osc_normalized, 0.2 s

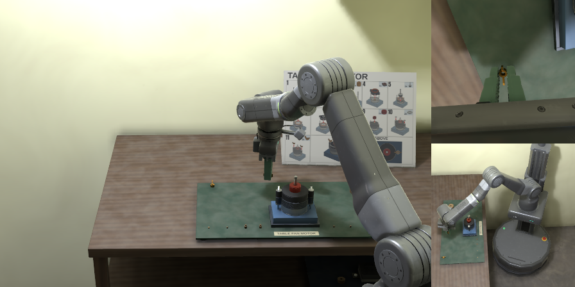R 508 -457 923, 1 -1 -100, -18 98 -1, 11. Camera 20 1298 1965, 31 -83 -46, -94 -35 0

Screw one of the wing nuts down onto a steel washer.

[-0.143, 0.092, 0.125, 0.000, 0.003, 0.384, 1.00]
